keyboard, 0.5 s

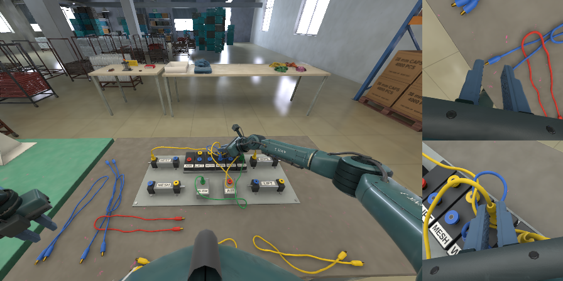R 53 492 539, -63 61 48, 60 -1 80, 11. L -457 434 141, 0 100 0, 62 0 79, 24. Base. Head -2 39. Camera 586, 0 63 78, 100 0 0

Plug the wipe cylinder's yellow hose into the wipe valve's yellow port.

R> f8 w1 x11
